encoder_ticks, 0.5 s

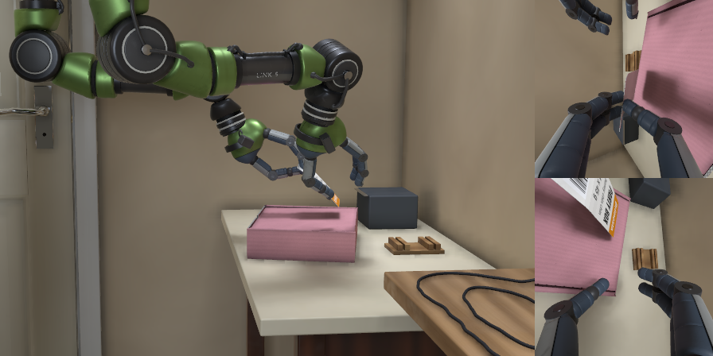R joints -4 8 85 21 -100 7, 568 -116 141, 51 27 -81, 86 -20 48, 40, tips 0 -29 146, 12 27 147, -12 27 146. L joints -20 -7 95 2 -64 -6, 545 33 155, 81 -39 -44, -39 20 -90, 0, tips 0 5 144, 12 -7 147, -12 -8 146. Torso joints 782. Base. Camera -87 -1463 366, 35 93 -14, 94 -35 1
2002,2137,3015,2283,909,2126,40,0,-29,146,12,27,147,-12,27,146,1817,1965,3131,2070,1320,1979,0,0,5,144,12,-7,147,-12,-8,146,782,0,0,2048

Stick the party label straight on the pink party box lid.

1994,2144,2970,2291,974,2114,40,0,-30,146,12,27,146,-12,27,146,1783,1947,3129,2070,1353,1992,0,0,-4,140,12,5,142,-12,2,141,782,0,0,2048
